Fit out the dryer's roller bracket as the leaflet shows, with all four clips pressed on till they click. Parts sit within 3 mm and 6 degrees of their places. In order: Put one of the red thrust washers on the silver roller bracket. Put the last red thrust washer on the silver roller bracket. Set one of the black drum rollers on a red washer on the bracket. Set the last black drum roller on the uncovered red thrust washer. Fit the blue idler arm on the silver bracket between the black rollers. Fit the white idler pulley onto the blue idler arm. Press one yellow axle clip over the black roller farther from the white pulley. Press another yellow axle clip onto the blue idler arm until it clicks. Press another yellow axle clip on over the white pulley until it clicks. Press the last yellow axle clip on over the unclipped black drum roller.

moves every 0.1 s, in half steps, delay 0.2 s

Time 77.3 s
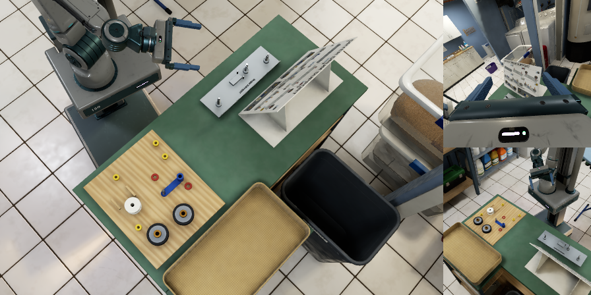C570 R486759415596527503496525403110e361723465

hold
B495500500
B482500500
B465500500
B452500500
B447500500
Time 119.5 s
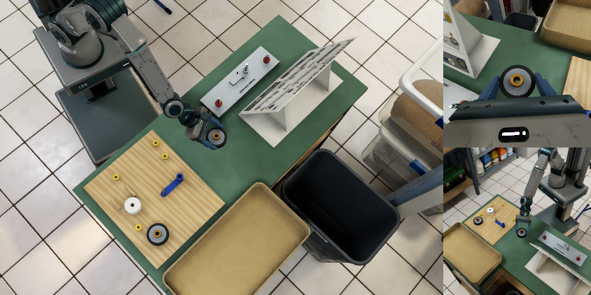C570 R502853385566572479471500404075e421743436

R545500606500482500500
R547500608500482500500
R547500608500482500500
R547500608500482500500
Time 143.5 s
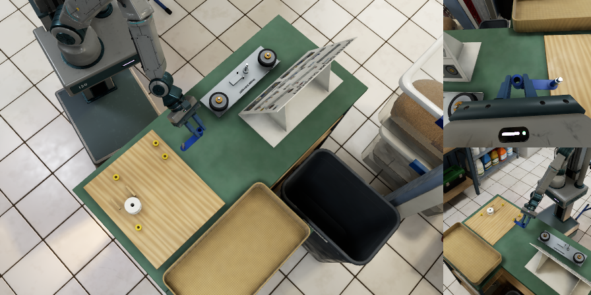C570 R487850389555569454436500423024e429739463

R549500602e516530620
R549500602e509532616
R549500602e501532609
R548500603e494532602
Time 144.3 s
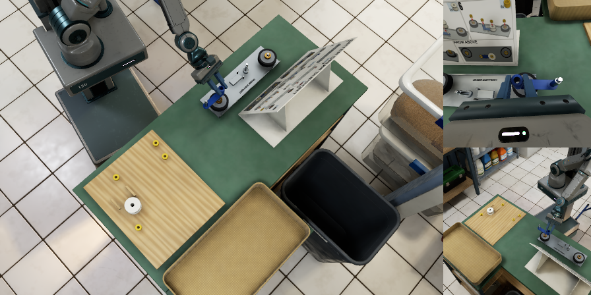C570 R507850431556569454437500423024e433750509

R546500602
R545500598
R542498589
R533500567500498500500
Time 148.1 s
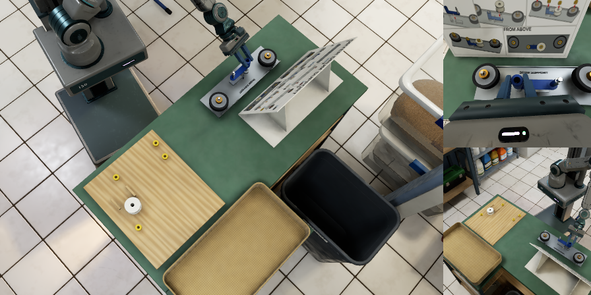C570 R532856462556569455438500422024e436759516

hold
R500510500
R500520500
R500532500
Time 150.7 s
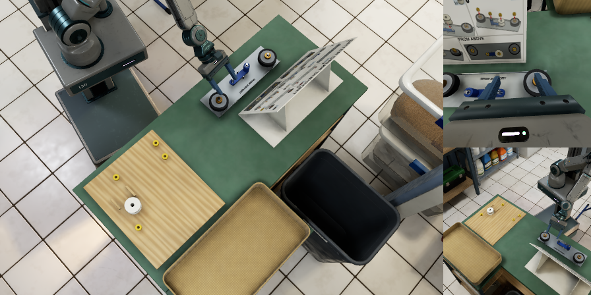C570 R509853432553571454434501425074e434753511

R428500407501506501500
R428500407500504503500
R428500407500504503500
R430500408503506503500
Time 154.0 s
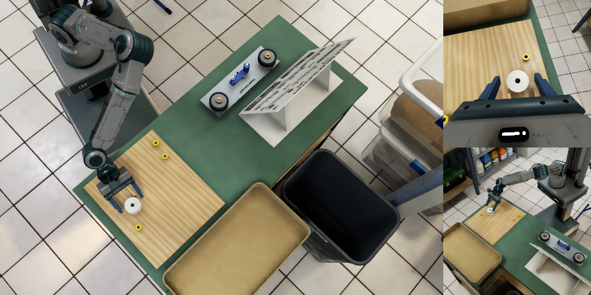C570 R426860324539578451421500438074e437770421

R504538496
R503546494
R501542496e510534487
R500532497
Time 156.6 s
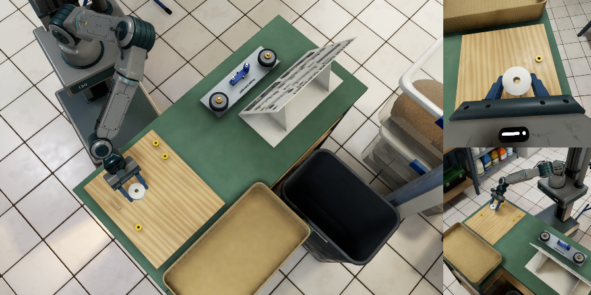C570 R434854334543577453427500432055e438764429

R568502600503478500500e512474569
R568502600501478501500e509474569
R566500599500478500500e507474571
R566500599500478500500e503478569
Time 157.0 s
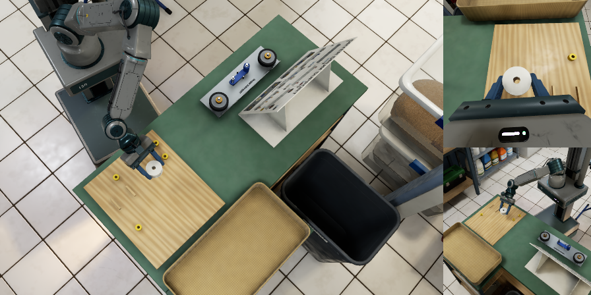C570 R448854354549578461438500422055e441757444

R566500599500478500500e500480569
R568500600500478500500e498480569
R568500600501478499500e495482567
R566502599501478499500e493484565
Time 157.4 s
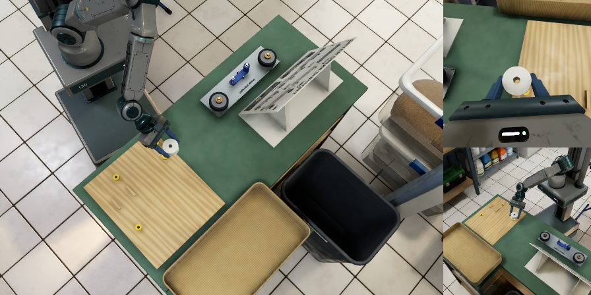C570 R462854374555578469451499413055e442753459

R566500599500480500500e492486564
R566500599500480500500e490486562
R565500600500478500500e489490558
R565502600500478500500e487492557
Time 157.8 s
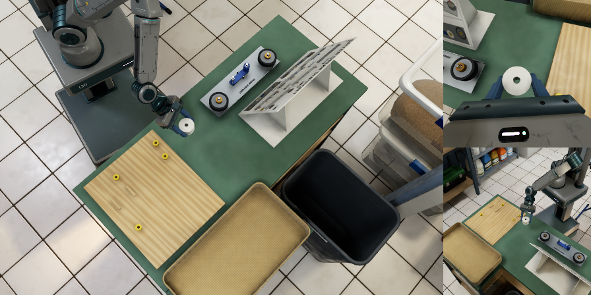C570 R476854395559577477464500407055e441749472

R566500599500478500500e487494554
R568498600501478499500e489496550
R565500600501478499500e488498547
R565500600500478500500e488498544
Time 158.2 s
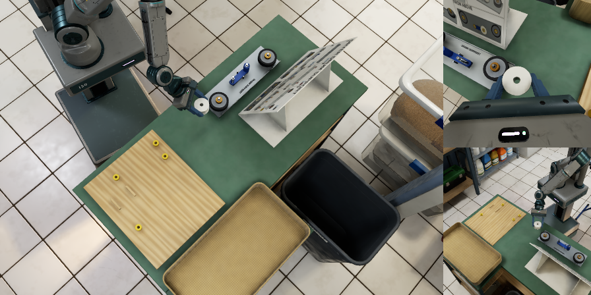C570 R490854415562578486479499402055e438748484

R565500600500478500500e491502541
R563500596500480500500e492504537
R557500588500482500500e494506533
R543500568500484500500e496504524
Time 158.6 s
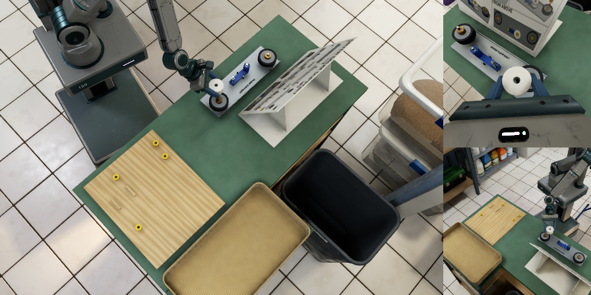C570 R503854436563577496494500400055e436747494

R527498545500490500500
R512498520
hold
R500500500
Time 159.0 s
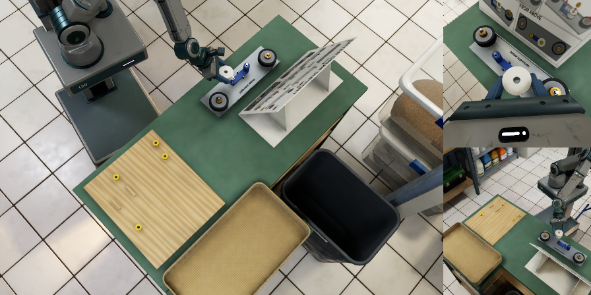C570 R511854449563578502504499400055e435748499

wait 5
R514500500
R528502499
R534506499
R530512501
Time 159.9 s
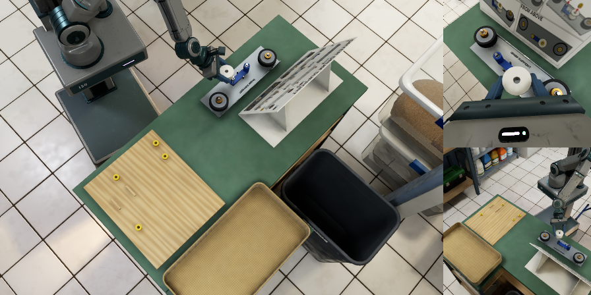C570 R512854449563578502503500400055e435749499

R518516501
R508520500
R500518500
R499516499
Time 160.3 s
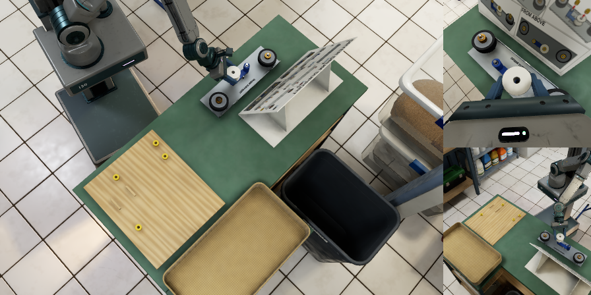C570 R518857449563578502504500400055e439752499

R500512500
R500510500e509512505
R500506500
hold
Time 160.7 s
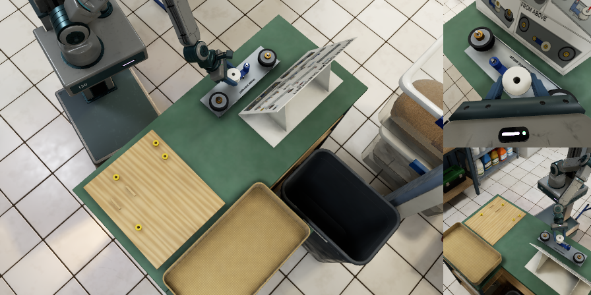C570 R518860449563578502503500400055e441754499

hold
hold
R497508500
R497518500
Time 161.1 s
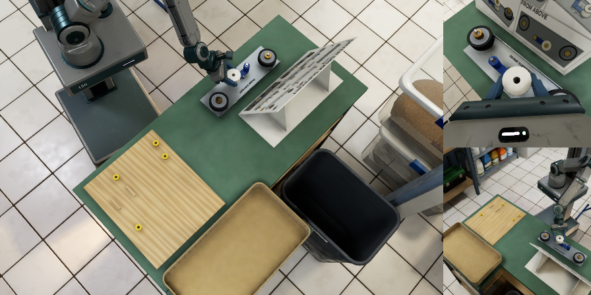C570 R519861449563578502504500400055e442756499

R500526500
R500528500
R500522500
R500514500
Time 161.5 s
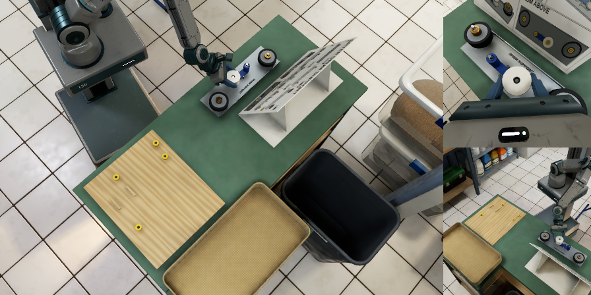C570 R518865449563578502504500400055e443758500

hold
R500502500500500500515
hold
hold
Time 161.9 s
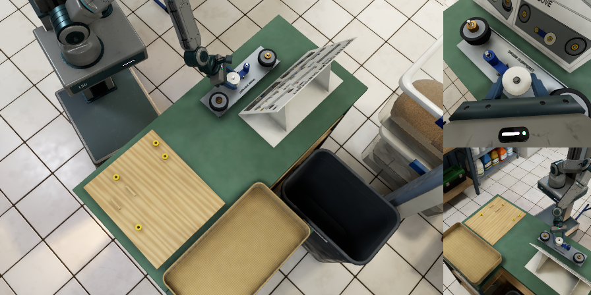C570 R518867449563578502504500400055e445760500

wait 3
R500484500
R497464497e482476499
R488436492e466454492
R475420482500502500500e451440484
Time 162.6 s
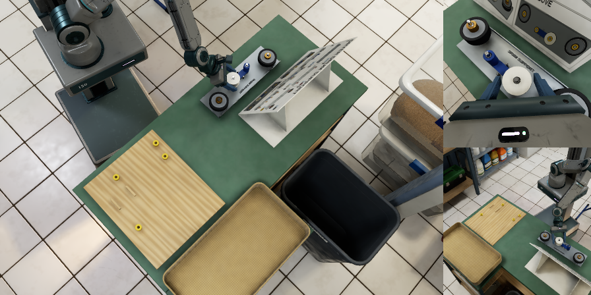C570 R519867449563578502503500400070e445759500

R449432457500512497500e451442481
R428460434500520497500e463458484
R415484424500524497500e478474482
R412496422500524497471e490484482
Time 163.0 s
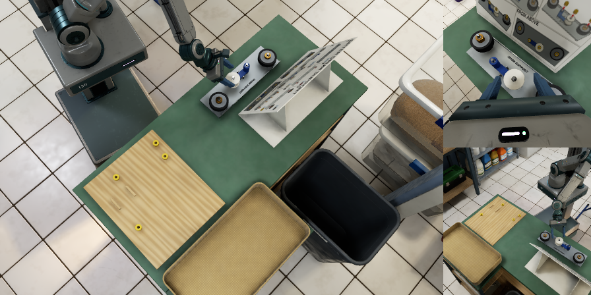C570 R513853445564577500500499400070e436749497

R409500422498524496500e495490479
R409502419498524496500e499494475
R409502419498524496500e503496470
R407500420498522496500e508498466
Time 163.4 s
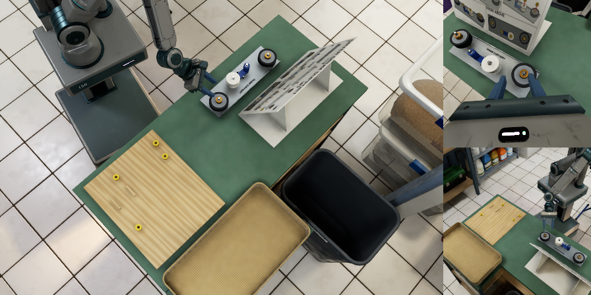C570 R495851429565575489484499401041e433745494

R409500422500522497500e509500462
R409500422500524497500e510502457
R409500419498524496500e511504450
R407502420497524497500e514508444
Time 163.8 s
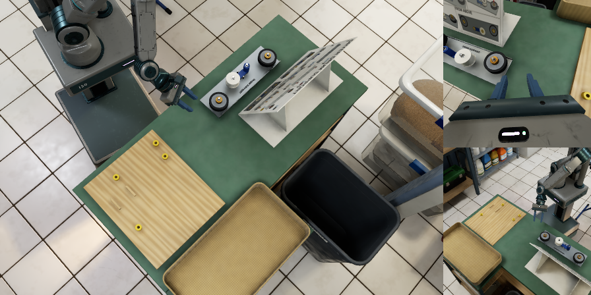C570 R476851413564573478468500405041e434744487

R410508420497524497500e518514437
R413516423500522497500e525524430
R423538433500516497500e539546418
R436558448e547564412
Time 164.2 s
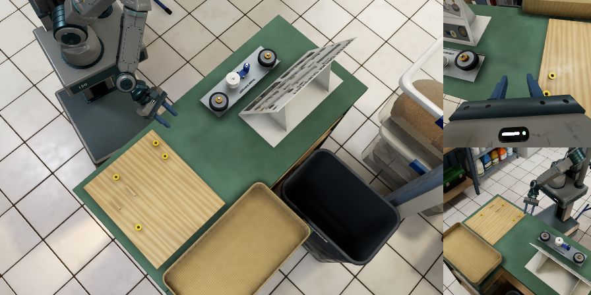C570 R458851396561571466452499412041e437746475

R458558466500504500500e541562428
R477542481
R491520495
R499506499
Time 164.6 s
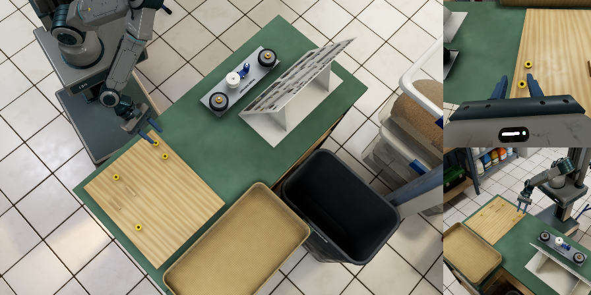C570 R444861385559571462446500416041e445757459

hold
hold
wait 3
R501514499
R504526496
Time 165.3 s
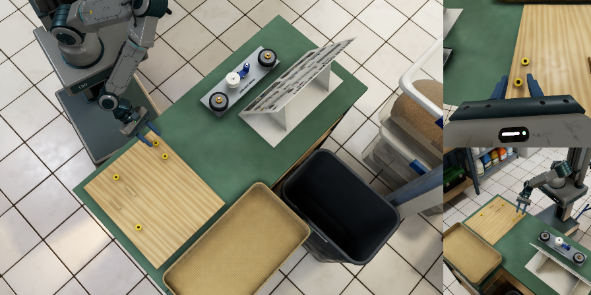C570 R443863384559571461445500416041e447759456

R506534494
R506530494
R503520497
hold
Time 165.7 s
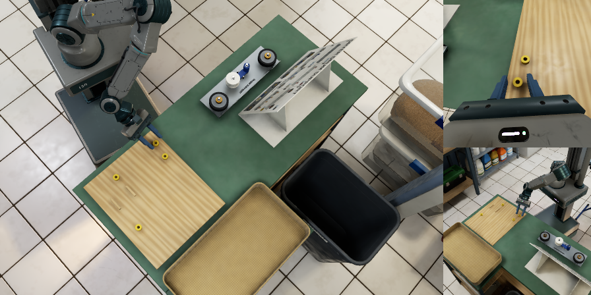C570 R444869383559571462445500416041e449763454

hold
hold
R500500500500500500460
hold
hold
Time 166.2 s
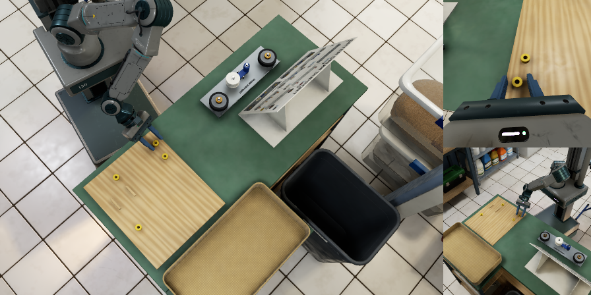C570 R444870383559571461445500416041e450766453

hold
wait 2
R500486500
R501468501e488472519
R506438508e471444539
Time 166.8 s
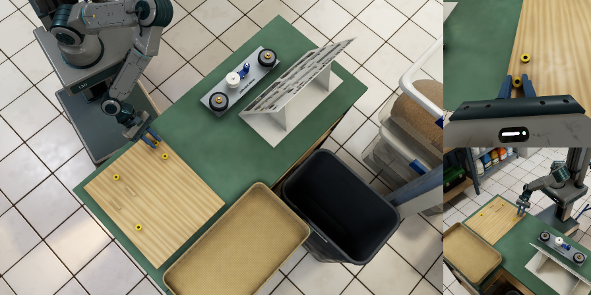C570 R444870383559571461445500416022e450766453

R516420515500498500500e456422558
R541428536500492500500e454426572
R567452558500484500500e465448577
R584478574500480500500e479472577
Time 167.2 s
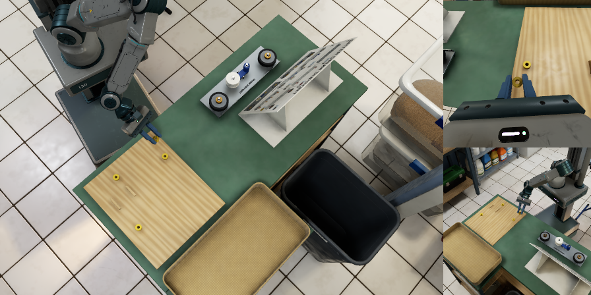C570 R446859385560571462446500416022e444755460

R587492577500480500500e488486571
R587500577499480499500e492494564
R588500578499480499500e493496560
R590502580500480500500e493498557
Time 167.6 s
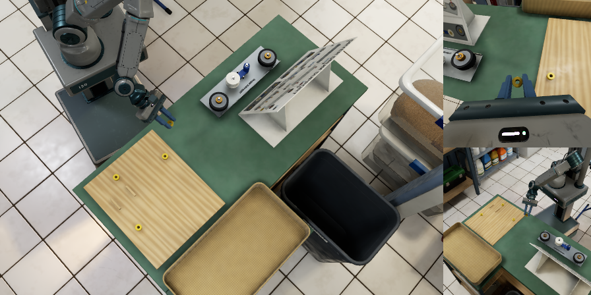C570 R461853398564571469456500410022e439748475

R588500578500480500500e493500551
R588500578500480500500e493502545
R587500577500480500500e493504543
R585500578500480500500e495506537
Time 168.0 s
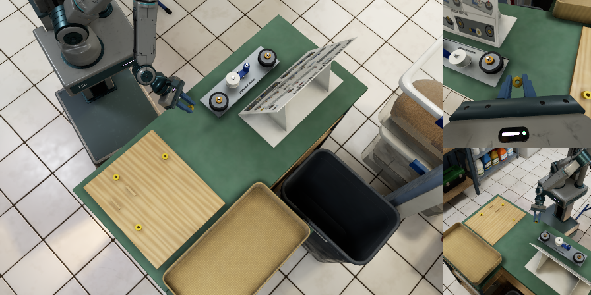C570 R480853414567571478470500405022e438747487

R585500578501480499500e498508534
R587500580501480499500e501510528
R588500578500480500500e503512525
R587498577500480500500e505512521
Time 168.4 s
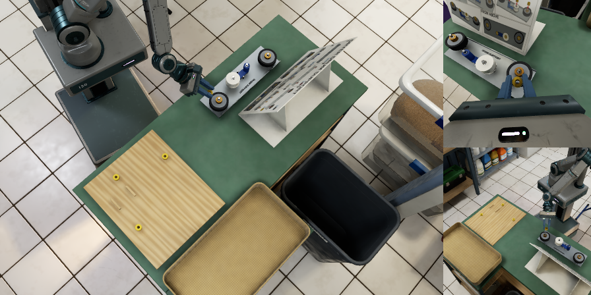C570 R498853430570570488483500401022e436748495

R585498578500480500500e508516518
R585500578500480500500e510518515
R587500577500480500500e513520512
R585500576501482499500e517522511
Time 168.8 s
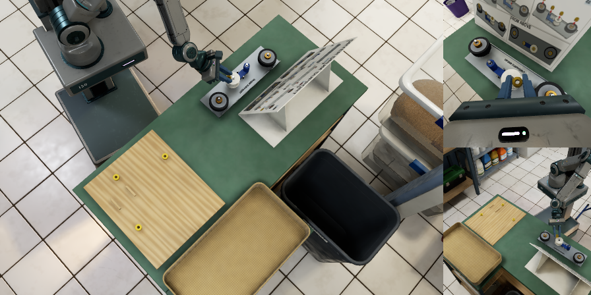C570 R516854446571571498497500400022e437751500

R584500577501482499500e519526509
R581498574499480499500e520526508
R575498569499482499500e520528505
R556498551501488499500e517524502
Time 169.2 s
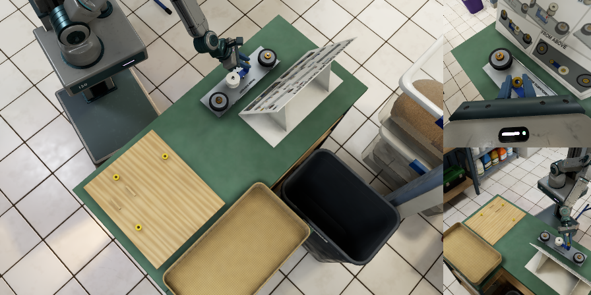C570 R534854462570571508511500401022e441756502

R536500534501492499500
R516498515
R506498506500498500500
hold
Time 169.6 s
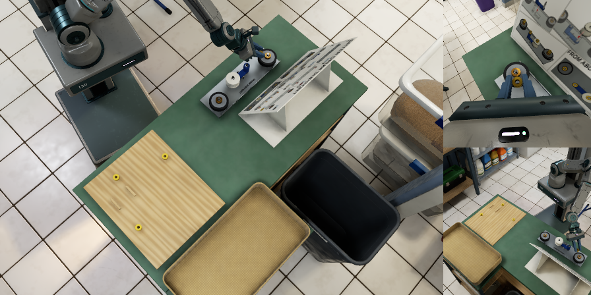C570 R546854473569570515521500402022e444761503

hold
R499500499
hold
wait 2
R514500502
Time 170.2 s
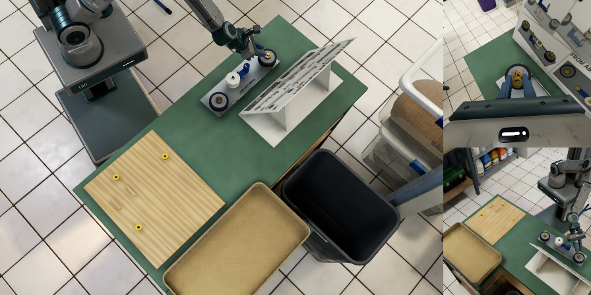C570 R547854474569570515521500402022e444761503

R528500505
R533504506
R528506505
R518508504
R510508501
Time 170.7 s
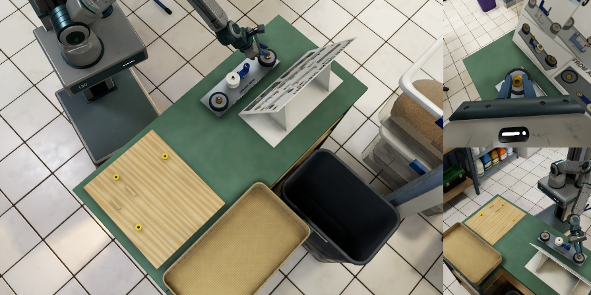C570 R551854475569571515521500402022e446763502

R503508500
R500510500
R499510499
R499508499
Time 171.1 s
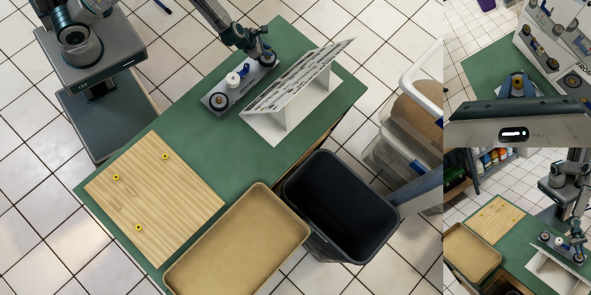C570 R554856475569570515521500402022e448766501

R499504499
hold
hold
hold
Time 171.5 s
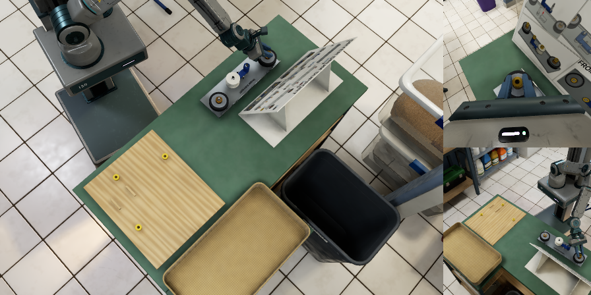C570 R554858475569570515521500402022e449766501

R500506500
R500512500
R500514500
R497512500e504510507
R497516500
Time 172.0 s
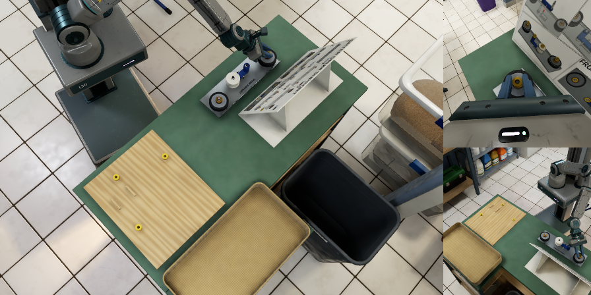C570 R554859475569570515521500402022e449767501

R497520500
hold
R499518499
hold
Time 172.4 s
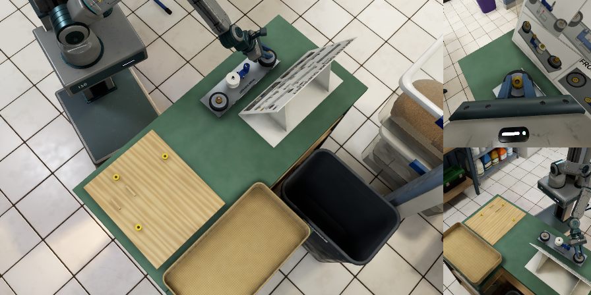C570 R554859475570569515521500402022e449768502

hold
R499512499
R499506499
R499502499
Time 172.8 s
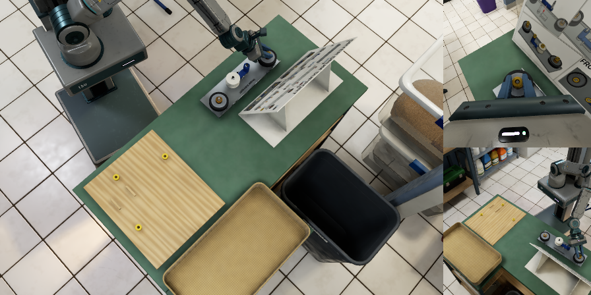C570 R554859475570569516522500402022e449768502

R499496499
hold
hold
R499496499500500500515
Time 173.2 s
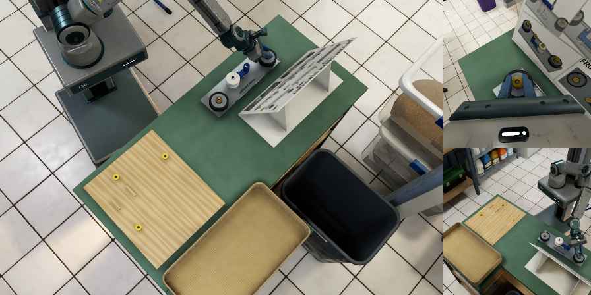C570 R554859476569570515522500402022e449768502

hold
hold
hold
R499498501
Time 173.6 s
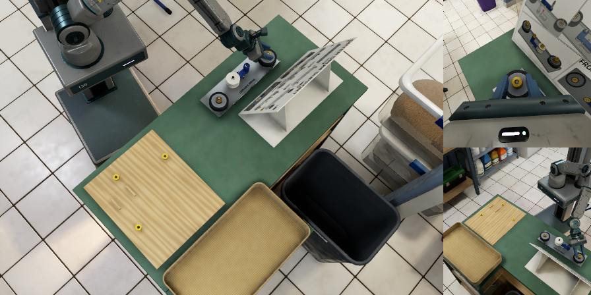C570 R554859475569570515522500402037e449767502

R494486497
R488474489500502500504
R465470464500508500500e480468498
R442476439500514500500e473460496
R426486421500518500500e473460494
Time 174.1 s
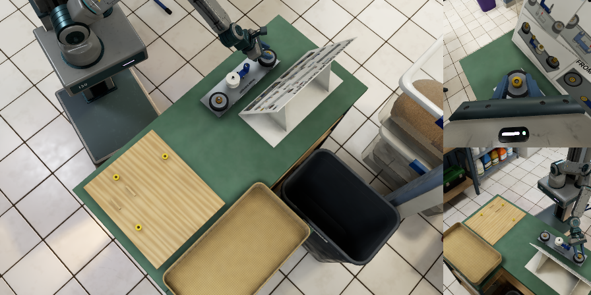C570 R553856474569570515521500402041e448765501

R420496416500520500500e477466489
R419502414500520500500e481472488
R417500413500520500500e484476488
R417500413499520501500e487478485
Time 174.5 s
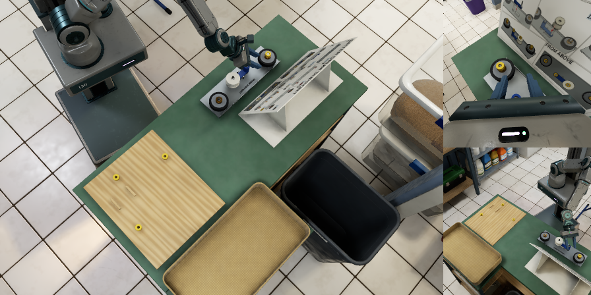C570 R539853460571570507509500400041e443757500

R419502414500520503500e490480482
R419502414501520501500e492484479
R417500413500520500500e495486476
R416500414500520500500e498488473
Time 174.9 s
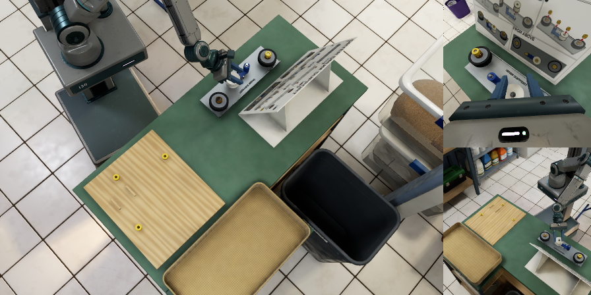C570 R522853442571571496495500400041e440753497

R417500413500520500500e501490470
R417502413499520501500e502494466
R417502413499520501500e502496463
R416500414500520500500e505498460
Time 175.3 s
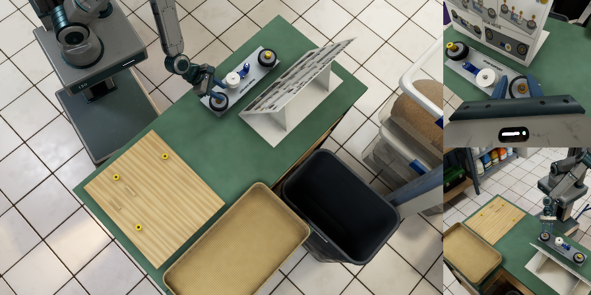C570 R505853425570570487481500402041e439750492

R416500414500520500500e506500456
R417500413500520500500e507500452
R417502413501520501500e507502446
R417500413501518501500e507504443
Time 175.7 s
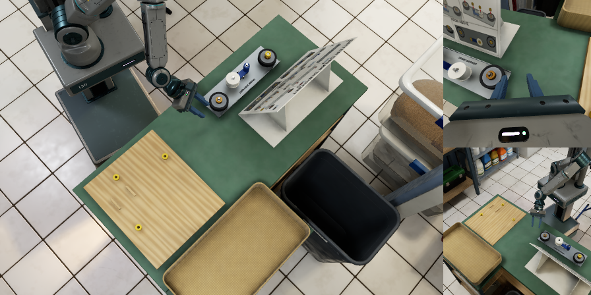C570 R488853407567570477467500405041e440749483

R416500414500518500500e506506442
R416504414500520500500e507510438
R417510416500520500500e510518435
R427530425500516500500e521534429
